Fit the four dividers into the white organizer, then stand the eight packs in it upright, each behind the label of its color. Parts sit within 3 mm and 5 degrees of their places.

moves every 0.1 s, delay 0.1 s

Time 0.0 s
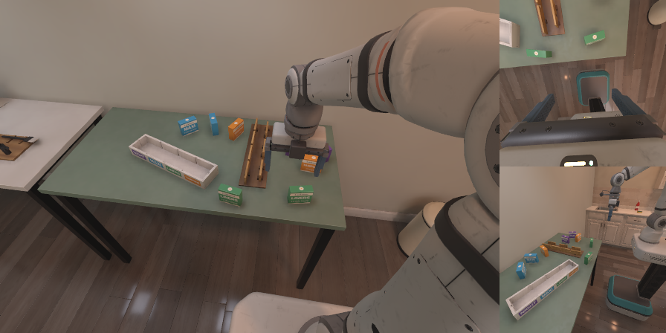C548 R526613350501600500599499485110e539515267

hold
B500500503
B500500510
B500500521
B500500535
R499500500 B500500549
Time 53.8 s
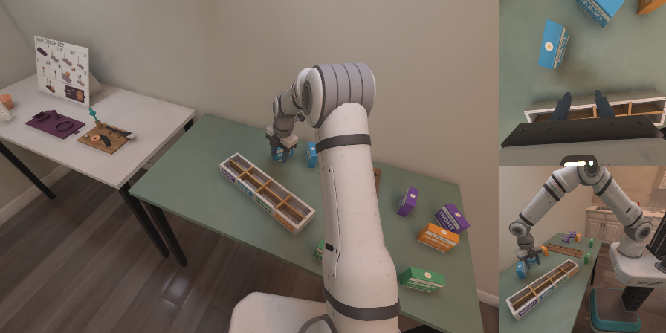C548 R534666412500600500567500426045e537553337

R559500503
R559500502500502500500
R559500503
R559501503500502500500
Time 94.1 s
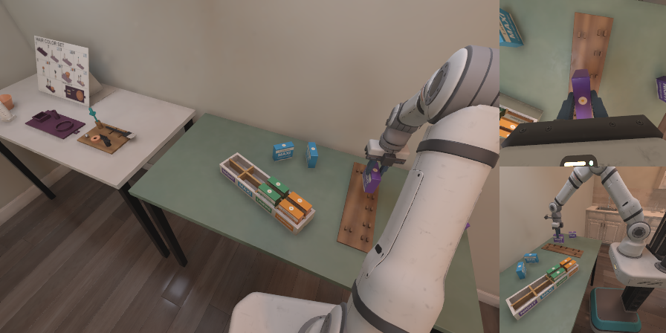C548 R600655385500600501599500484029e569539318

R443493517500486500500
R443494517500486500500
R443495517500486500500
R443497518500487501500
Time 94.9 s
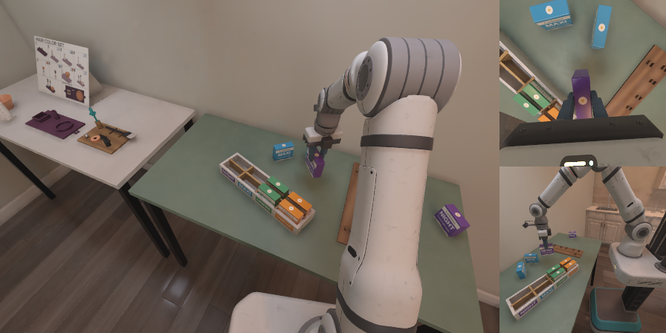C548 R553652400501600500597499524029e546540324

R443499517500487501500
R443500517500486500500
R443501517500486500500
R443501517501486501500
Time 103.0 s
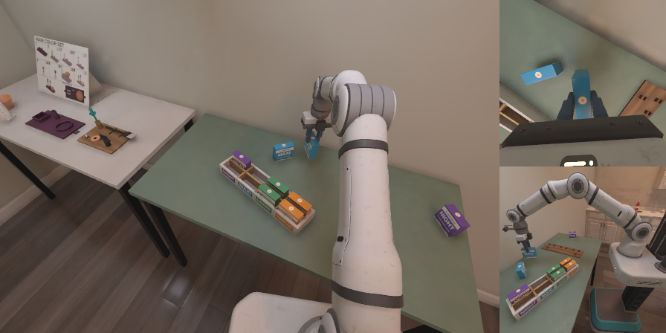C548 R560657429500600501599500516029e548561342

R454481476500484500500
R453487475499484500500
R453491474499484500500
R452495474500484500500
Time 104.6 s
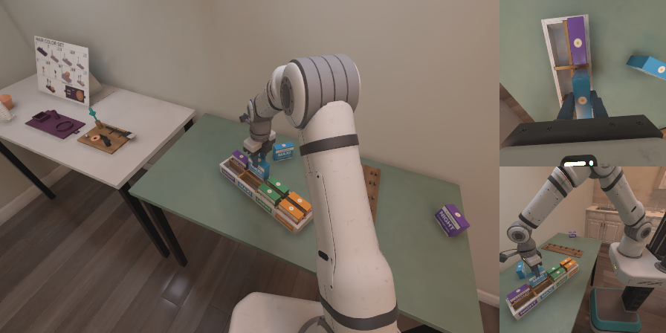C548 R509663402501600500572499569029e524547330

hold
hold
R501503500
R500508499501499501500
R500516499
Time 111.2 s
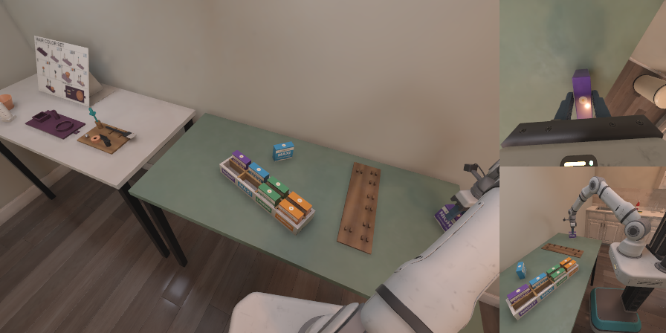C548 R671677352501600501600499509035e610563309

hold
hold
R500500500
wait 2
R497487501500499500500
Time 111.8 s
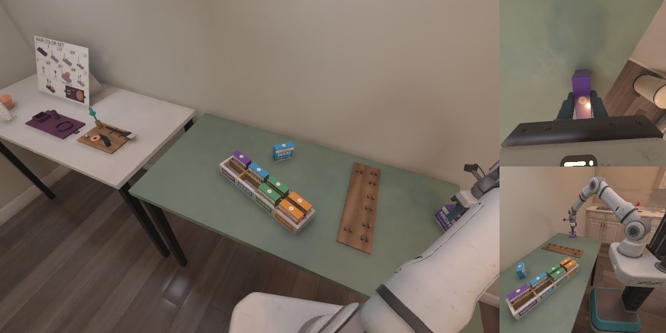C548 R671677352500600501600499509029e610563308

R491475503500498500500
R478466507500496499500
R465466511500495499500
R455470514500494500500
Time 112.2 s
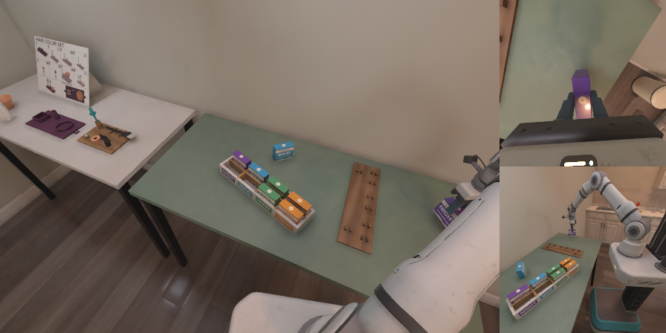C548 R663665355501600501599499513029e602553307

R450476515499494501500
R448482516499495501500
R447485517500495500500
R446487517500495500500
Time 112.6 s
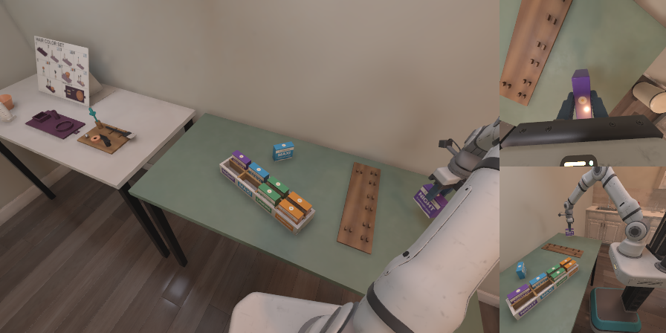C548 R642657362501600500598499521029e589543308

R445489516500494501500
R446491516500494501500
R446493516500495501500
R445494516500495500500
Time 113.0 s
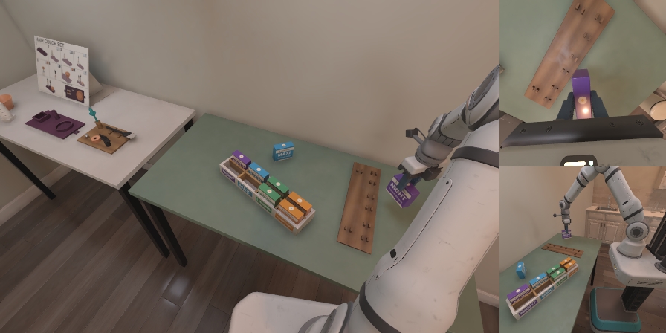C548 R619653369501600500596499529029e577537309

R445494517500494500500
R445495517500494501500
R445496517500495501500
R445497516500495501500
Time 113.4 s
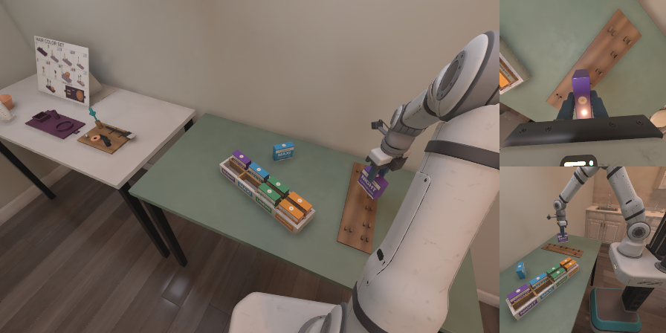C548 R596651376501600500593499536029e565533311

R445496517500494500500
R445497517500494500500
R445498517500495500500
R446498516500495501500
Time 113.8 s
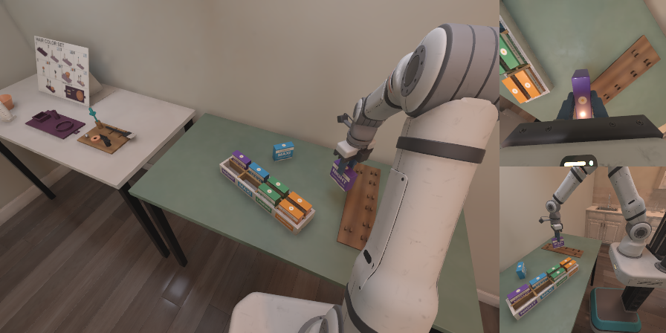C548 R574650383501600500590499544029e555533314

R446498516500494501500
R445499517500494501500
R445500517500495500500
R445500517500495500500
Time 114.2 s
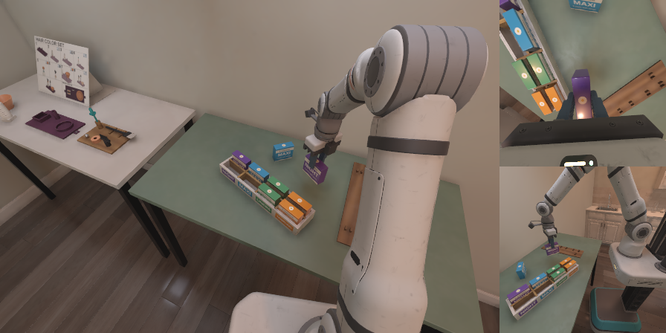C548 R551650390501600500586499551029e545534317

R445499516500494501500
R445500516500494501500
R445500517500495501500
R445501517500495500500
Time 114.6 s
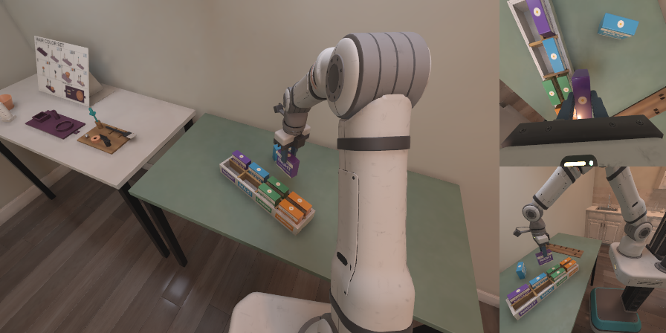C548 R528650398501600500582499557029e534538322

R445501517500494500500
R445502516500494501500
R445502516501494501500
R446503517501495500500
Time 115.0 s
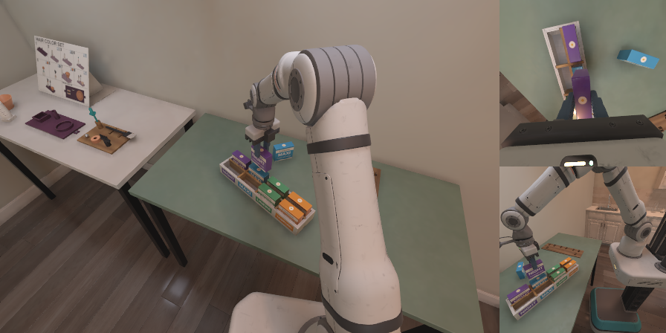C548 R505651405501600500577499564029e523544327

R447503517500495500500
R453506514500495501500
R462508511500496501500
R478516506
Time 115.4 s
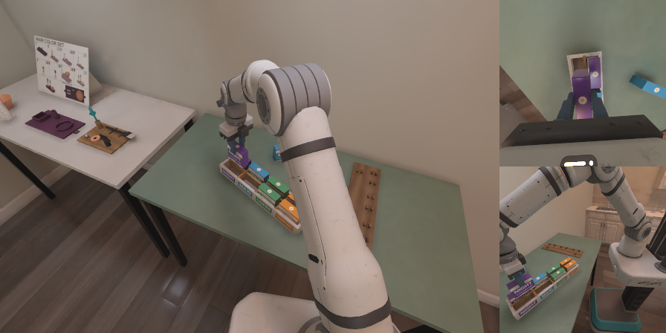C548 R486653411501600500572499569029e513553332

R490525503500499500500
R499527501
R500522500
R501512499
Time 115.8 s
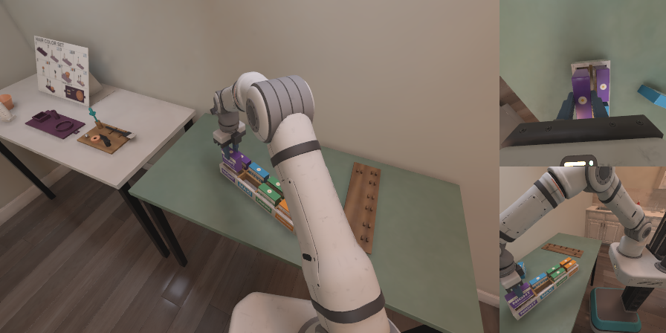C548 R483663412501600500572499570029e511559336

hold
R500500500
R500500500
hold
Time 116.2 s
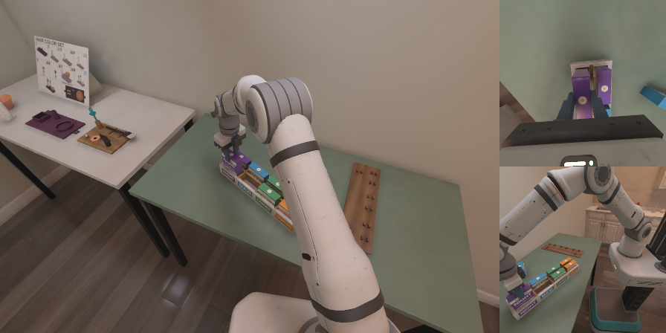C548 R483664412501600500572499570029e511560336

hold
hold
R501503501501500500500
R501507501501500501500
R501514501
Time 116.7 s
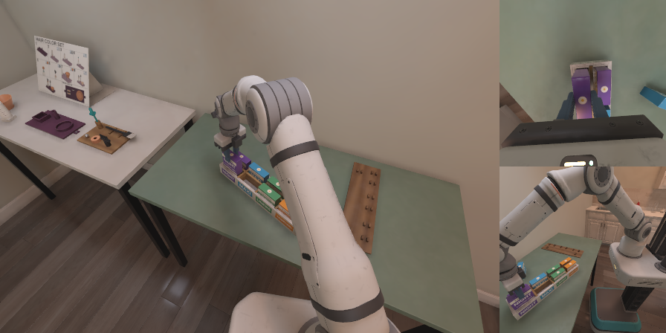C548 R484666412500600501572499570029e511560336

R501518501
R500520500
R500518500
R500513500
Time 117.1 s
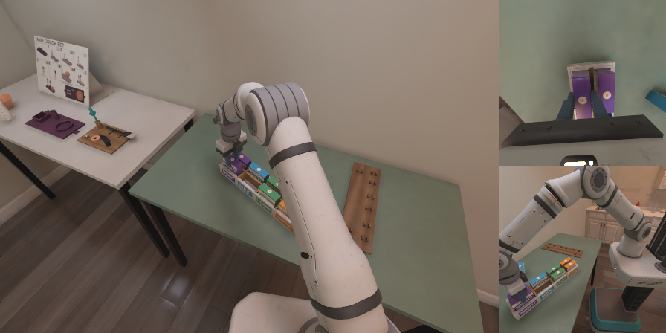C548 R484673412500600501572500570029e510564339

R500507500501500500505
R500503500
R500502499
hold
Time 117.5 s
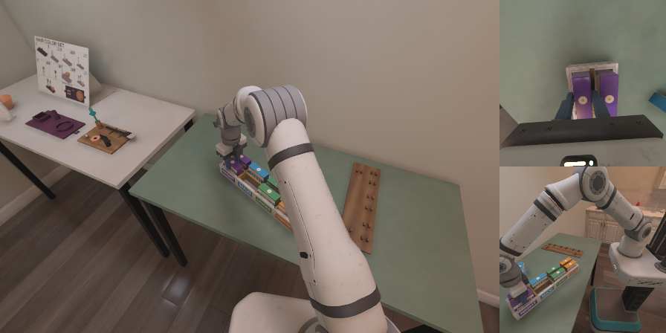C548 R484676413500600502572499570034e510565339

hold
hold
R500486500
R501472501500498500500
R506460503500491500500
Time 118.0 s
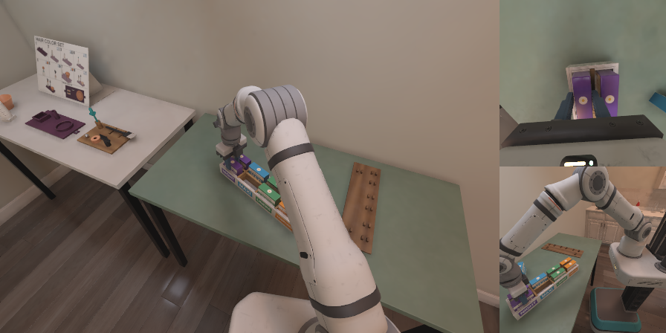C548 R484672412500600502572499570034e511562337

R513460506499484500511
R524467513499481500500
R533477517500480500500
R539488520500480500500
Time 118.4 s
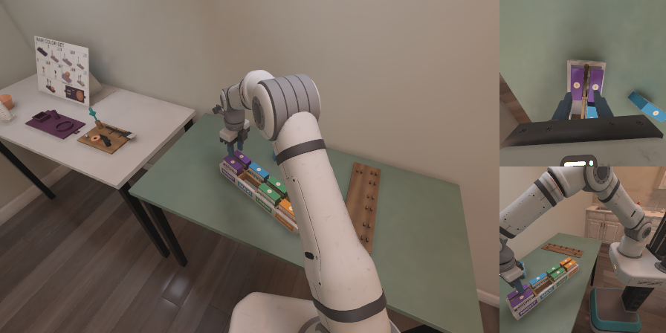C548 R491658416500600501555500584045e517557337

R541495521500479499500
R542500522500479499500
R543501522500480500500
R543503521500480500500
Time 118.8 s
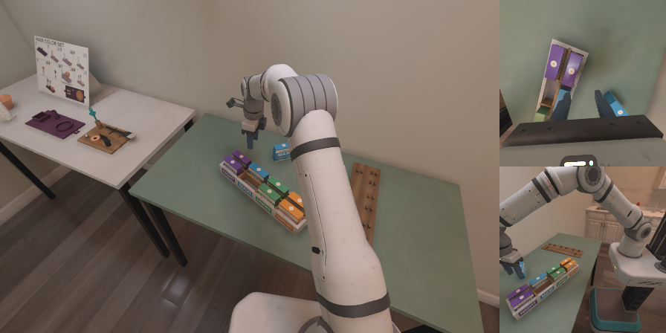C548 R508655425500600500528500596045e525561341

R542505521500479499500
R541508522500479499500
R541511521500480500500
R538517519501481500500
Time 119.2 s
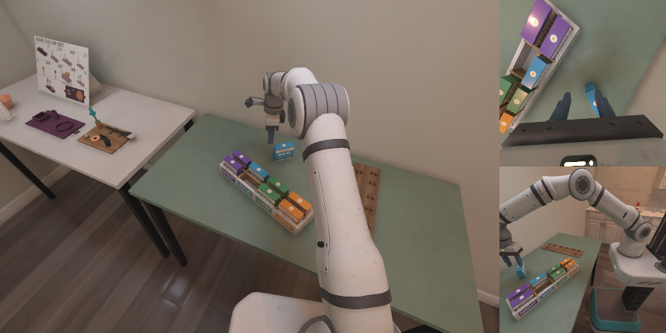C548 R526658434500600500498500600045e534570347

R532521516501482500500
R520521510500485499500
R510518505500490499500
R502510501501495500500
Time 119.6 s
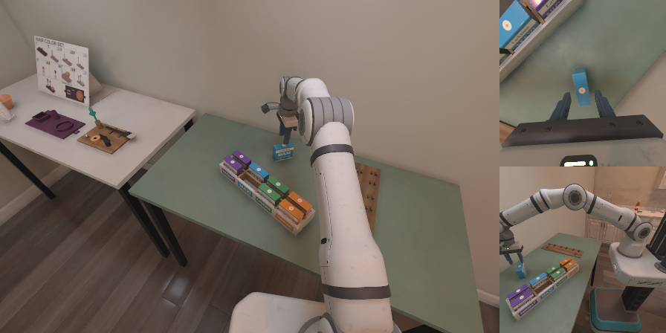C548 R537666439501600499475501597045e538578351

hold
R500499500500500500500
hold
hold
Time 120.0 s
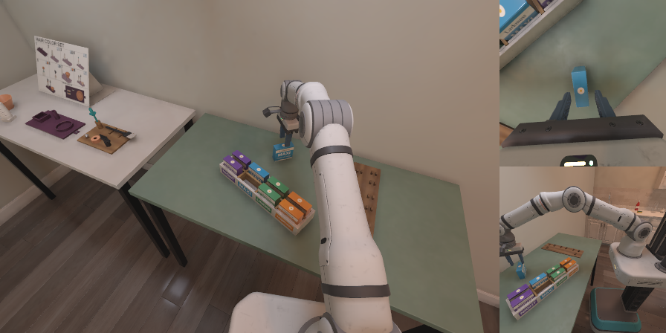C548 R537668439500600500472500596045e538579352

hold
R500502497501499500500
R500505496
R500508496
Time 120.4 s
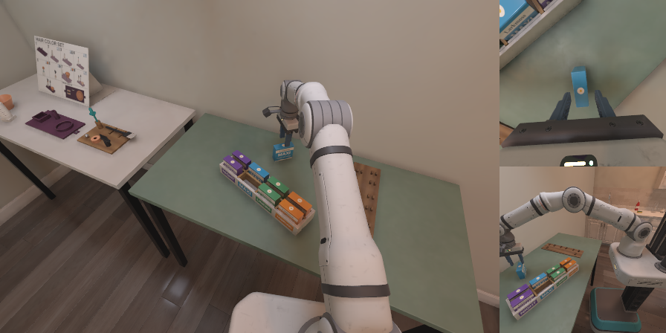C548 R537669439501600501472500596045e538578351

R500510499
R500514500
R500516500500500500490
R500514499
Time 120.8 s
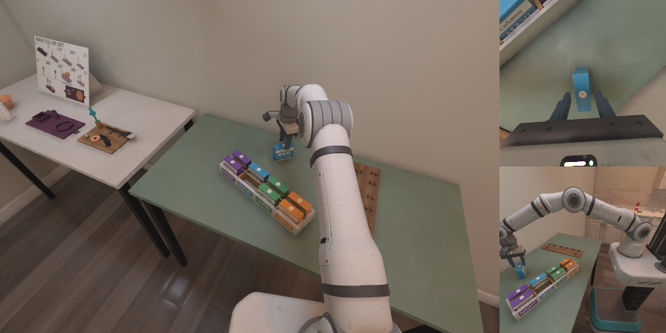C548 R537673438501600501472499596045e538580352

R500509499
R500503500
hold
hold
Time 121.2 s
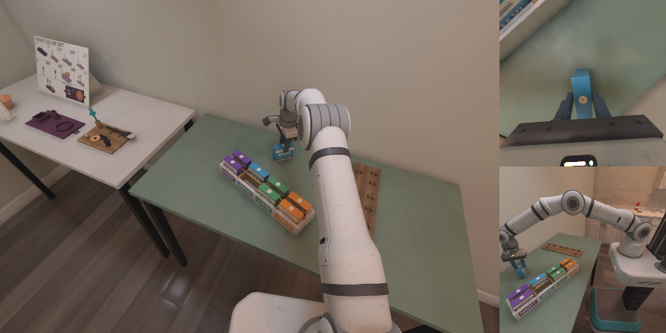C548 R537677438501600501472500596035e538581352

R500500500500500500492
hold
hold
hold
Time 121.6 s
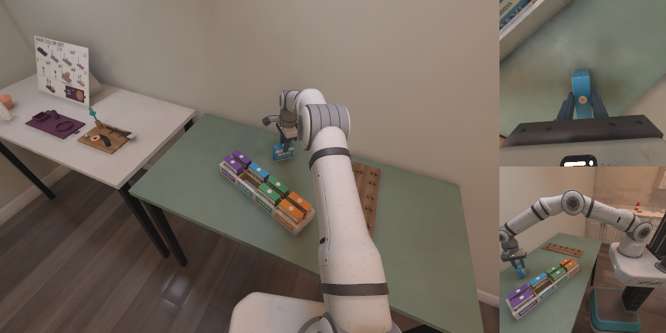C548 R537677438501600501472500596029e538582353

R499489499500504500500
R499477498500508500500
R496463495500513500500
R493457491500517500500
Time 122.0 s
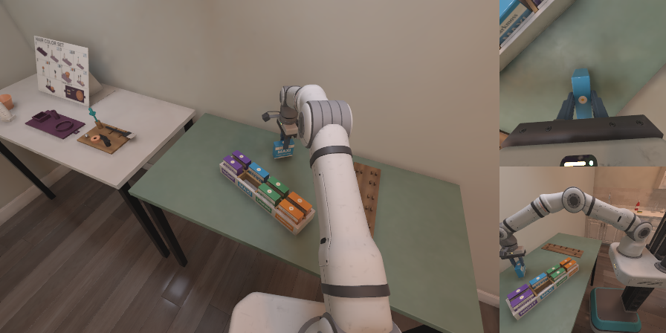C548 R537669437501600500482500598029e538576350

R487456486500519500500
R483460479500519500500
R479466473500519500500
R476472469500520500500
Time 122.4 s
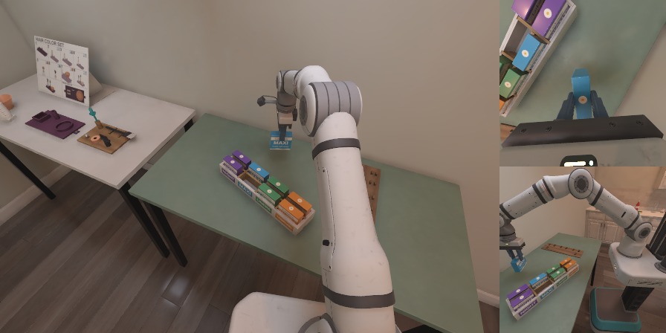C548 R530652430501600501509499600029e535561342

R472480466499520500500
R471485464499519500500
R470491463499519501500
R470494462500519501500
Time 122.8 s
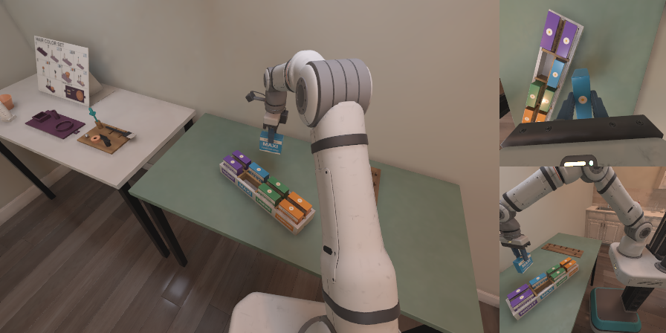C548 R518646415501600501537499593029e529547331

R470498462500520500500
R470501463499520500500
R471508465499519500500
R475516469500518500500
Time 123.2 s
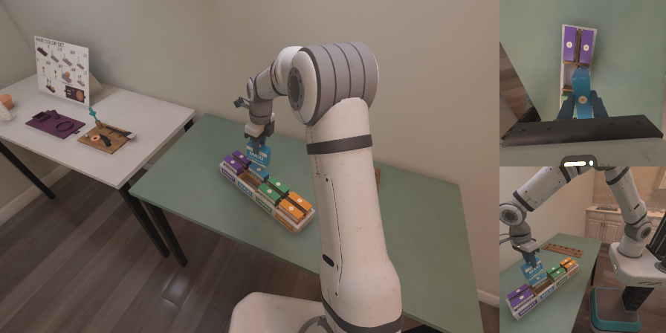C548 R505646400501600501561499579029e524540323

R484528479500513500500
R493535490500508500500
R499534498499504500500
R500525500
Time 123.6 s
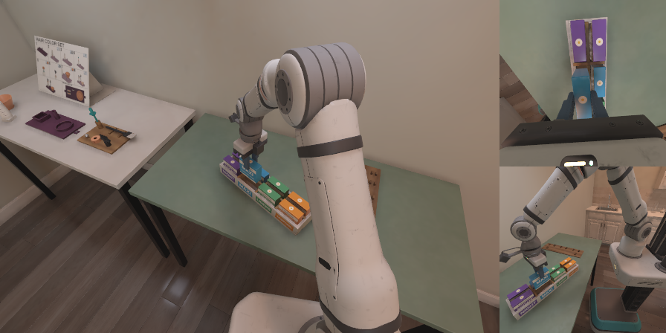C548 R501659394501600500571499570029e520542324

R500512500
hold
R500500500
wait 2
R500503500
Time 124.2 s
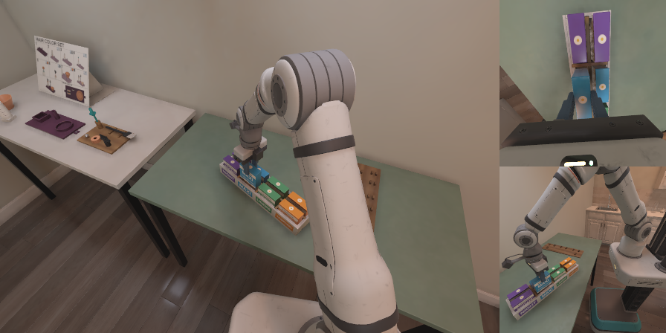C548 R501663394501600500572499570029e520544326

R500508500
R500516499500501501500
R500521499
R500522500
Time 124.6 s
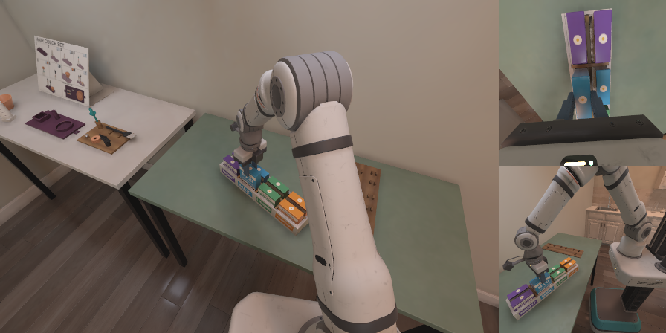C548 R501667394500600500572500569029e520547329

R500520500
R500515500
R500509499500500500505
hold
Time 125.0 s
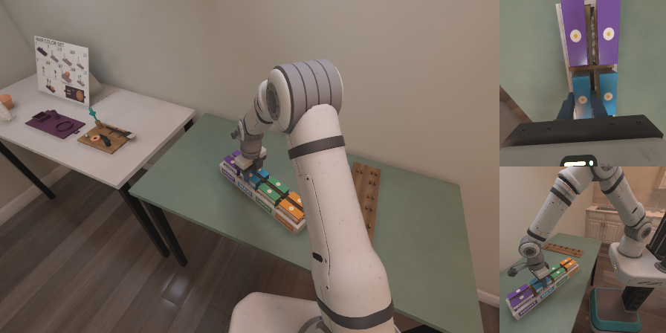C548 R501675394500600500572500569029e519550331

hold
hold
hold
hold
R500489500
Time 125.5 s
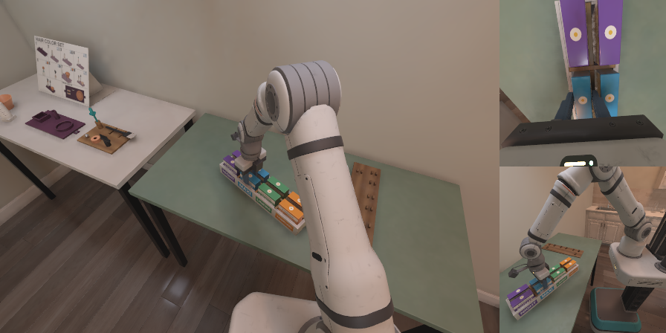C548 R501675394500600500572500569034e519550332

R500479500
R500473498
R502472494
R505469484
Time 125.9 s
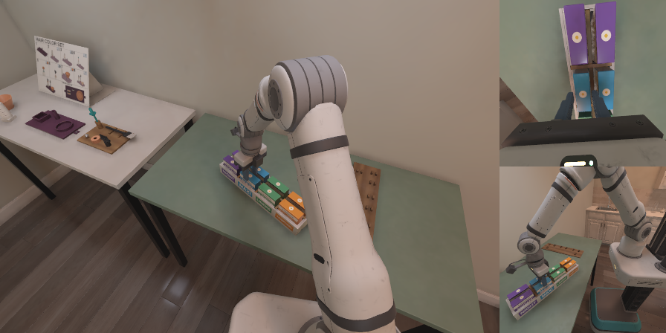C548 R501667394500600501572500569034e520545327

R508466473500500500536
R509466468
R509469469
R507477477
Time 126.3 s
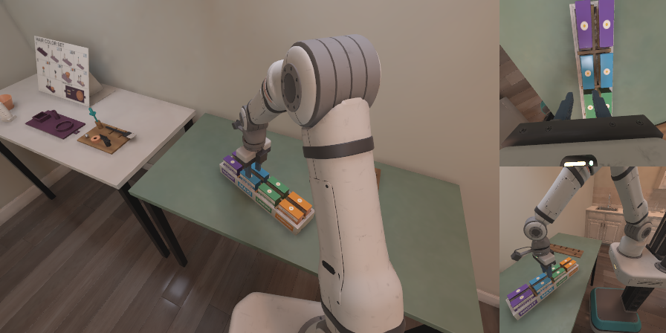C548 R504654383500600501572499569045e524533314

R505484484
R502492492
hold
R500500500
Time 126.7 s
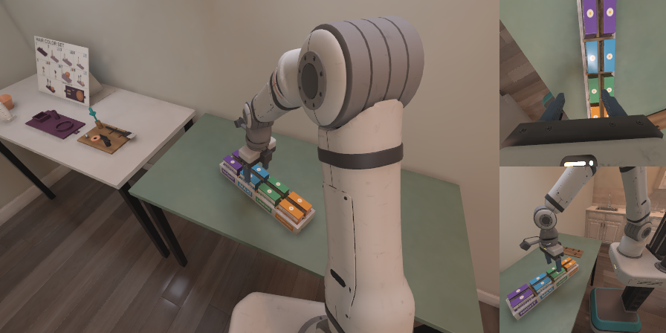C548 R506648377500600501572500569070e525530309

hold
hold
hold
hold
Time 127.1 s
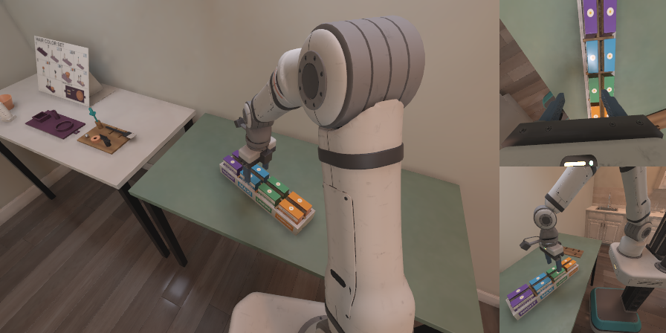C548 R506648377500600500572500569070e525530309

hold
hold
hold
